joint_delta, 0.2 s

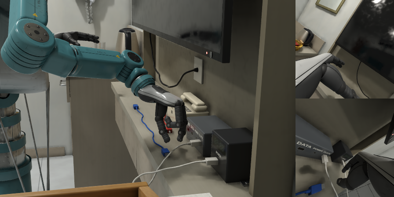R joints -30 51 13 116 -7 -83 86, 289 -589 67, -6 -33 -94, 39 -88 28, 11, tips 15 28 124, 16 65 126, 6 43 74. L joints -27 18 -4 139 42 -18 49, 380 137 227, 47 -86 -18, -88 -45 -11, 96, tips 15 12 123, 21 -106 124, 4 -106 125. Torso joints 292. Base. Camera -257 -1345 405, 51 82 -25, 85 -53 0

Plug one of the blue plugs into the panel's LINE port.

R502538459516502485460499t500500500i500500500m500500500 L500501499499500501500500 B500500500
